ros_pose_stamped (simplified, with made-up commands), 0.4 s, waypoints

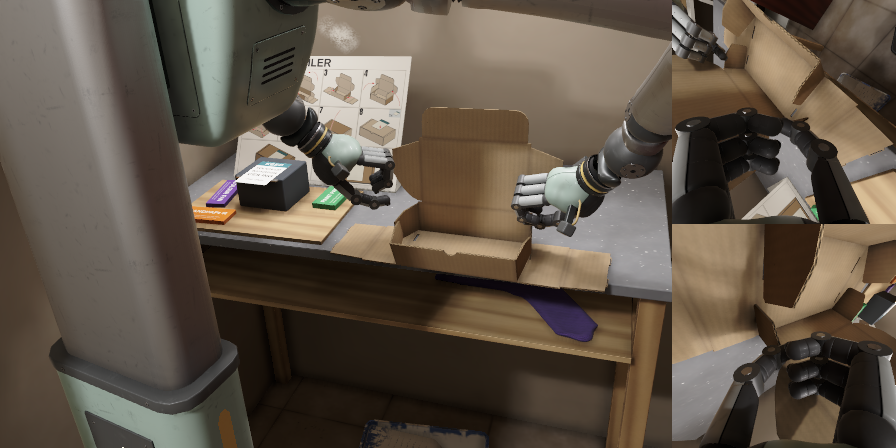R 495 -297 69, 27 65 -71, -35 75 56, 0, tips 0 5 142, 23 11 109, 0 11 108, -23 11 108. L 408 -54 112, 37 -56 -74, -43 61 -67, 0, tips 0 0 145, 23 -11 108, 0 -12 108, -23 -11 108. Base. Camera -510 -555 594, 75 49 -45, 51 -86 -9
right_pose: {position: {x: 0.4949, y: -0.2966, z: 0.0688}, orientation: {x: -0.121, y: 0.917, z: 0.330, w: 0.190}}
right_gripper: {position: 0.0000}
right_thumb: {thumb_x: 0.0000, thumb_y: 0.0052, thumb_z: 0.1422}
right_index: {index_x: 0.0230, index_y: 0.0111, index_z: 0.1086}
right_middle: {middle_x: 0.0000, middle_y: 0.0112, middle_z: 0.1083}
right_ring: {ring_x: -0.0230, ring_y: 0.0111, ring_z: 0.1085}
left_pose: {position: {x: 0.4084, y: -0.0544, z: 0.1118}, orientation: {x: -0.277, y: 0.892, z: -0.344, w: 0.099}}
left_gripper: {position: 0.0000}
left_thumb: {thumb_x: 0.0000, thumb_y: 0.0005, thumb_z: 0.1450}
left_index: {index_x: 0.0230, index_y: -0.0110, index_z: 0.1083}
left_middle: {middle_x: 0.0000, middle_y: -0.0116, middle_z: 0.1081}
left_ring: {ring_x: -0.0230, ring_y: -0.0111, ring_z: 0.1083}
base: {forward: 0.0000, left: 0.0000, turn_left: 0.000}

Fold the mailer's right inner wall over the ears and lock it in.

right_pose: {position: {x: 0.4932, y: -0.2966, z: 0.0587}, orientation: {x: -0.119, y: 0.919, z: 0.328, w: 0.184}}
right_gripper: {position: 0.0158}
right_thumb: {thumb_x: 0.0000, thumb_y: -0.0230, thumb_z: 0.1529}
right_index: {index_x: 0.0230, index_y: 0.0110, index_z: 0.1087}
right_middle: {middle_x: 0.0000, middle_y: 0.0120, middle_z: 0.1082}
right_ring: {ring_x: -0.0230, ring_y: 0.0109, ring_z: 0.1087}
left_pose: {position: {x: 0.4136, y: -0.0506, z: 0.0994}, orientation: {x: -0.365, y: 0.847, z: -0.387, w: -0.013}}
left_thumb: {thumb_x: 0.0000, thumb_y: 0.0009, thumb_z: 0.1452}
left_index: {index_x: 0.0230, index_y: -0.0115, index_z: 0.1082}
left_middle: {middle_x: 0.0000, middle_y: -0.0116, middle_z: 0.1084}
left_ring: {ring_x: -0.0230, ring_y: -0.0115, ring_z: 0.1082}
base: {forward: 0.0002, left: 0.0000, turn_left: 0.000}
